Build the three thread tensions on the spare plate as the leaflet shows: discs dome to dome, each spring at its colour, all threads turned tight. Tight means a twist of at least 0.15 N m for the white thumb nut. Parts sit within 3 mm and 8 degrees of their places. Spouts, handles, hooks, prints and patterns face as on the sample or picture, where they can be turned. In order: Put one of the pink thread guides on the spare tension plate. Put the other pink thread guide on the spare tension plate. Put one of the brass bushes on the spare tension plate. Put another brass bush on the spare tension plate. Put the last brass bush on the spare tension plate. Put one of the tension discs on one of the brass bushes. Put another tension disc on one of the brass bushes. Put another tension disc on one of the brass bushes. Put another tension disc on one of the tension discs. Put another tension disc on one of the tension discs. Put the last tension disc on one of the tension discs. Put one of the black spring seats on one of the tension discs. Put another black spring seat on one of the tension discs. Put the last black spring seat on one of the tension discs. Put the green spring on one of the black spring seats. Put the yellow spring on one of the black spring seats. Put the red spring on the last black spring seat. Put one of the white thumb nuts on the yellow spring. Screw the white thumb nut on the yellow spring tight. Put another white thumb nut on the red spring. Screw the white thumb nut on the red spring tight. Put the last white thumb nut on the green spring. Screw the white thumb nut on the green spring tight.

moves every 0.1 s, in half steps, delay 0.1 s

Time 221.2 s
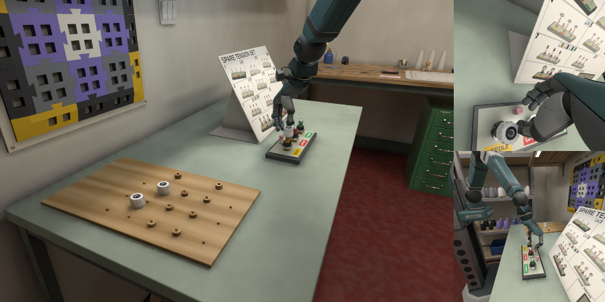C525 R544575451509597476467526591029t512529623i524572626m507573626e573454380

R495502470500496500500t500489502
R485502472t504489502
R476502481500494500500t509491502
R471500491500494500500t512497501
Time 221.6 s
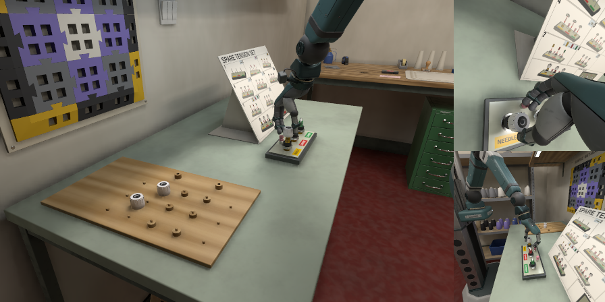C525 R542575446510597476465526590044t507514625i524572626m507573626e572452379

R472500506t511503500
R478500516500498500500t508507500
R486500522t505509499
R495500527500500500500t501511499
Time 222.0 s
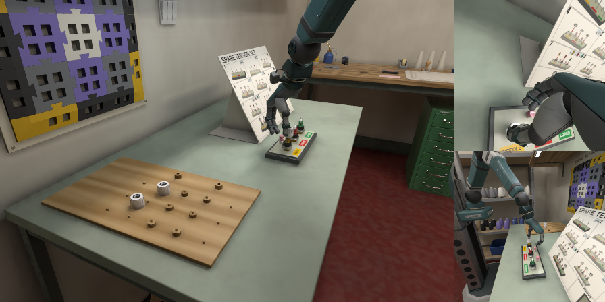C525 R537575448510597476463526589044t520514625i524572626m507573626e570454380

R507500526500504500500t498511499
R516500522t495509499
R523500512500504500500t493505499
R528502503500506500500t492502500
